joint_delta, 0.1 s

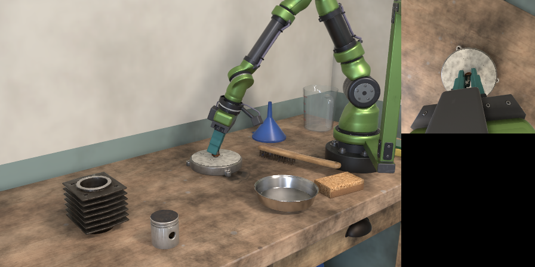R joints -2 21 13 124 -43 23 49, 402 67 55, 34 -5 -94, -15 -99 0, 16. Camera 250 1325 509, 14 -94 -31, -99 -14 -2

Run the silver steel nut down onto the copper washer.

R487503489498495503524484
